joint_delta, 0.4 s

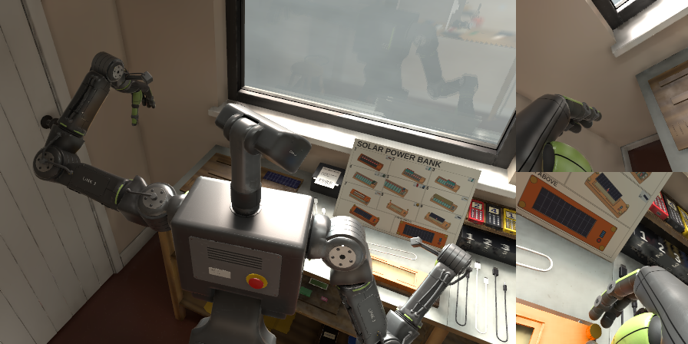R joints -14 23 56 118 37 -87 -9, 281 -547 50, 3 -1 -100, 90 -43 3, 20, tips 15 29 124, 24 64 126, 7 64 125, -10 40 65, -22 39 59. L joints 112 83 -69 102 89 -96 18, 400 445 395, 0 0 -100, -100 0 0, 96, tips 15 12 123, 21 -106 124, 4 -106 125, -13 -107 122, -28 -104 102. Torso joints 389. Base. Camera -557 -154 1006, 77 17 -62, 24 -97 3

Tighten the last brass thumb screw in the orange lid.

R499498501499500502499491t500505500i500494500m500495500r500500501l501500500 B500500500
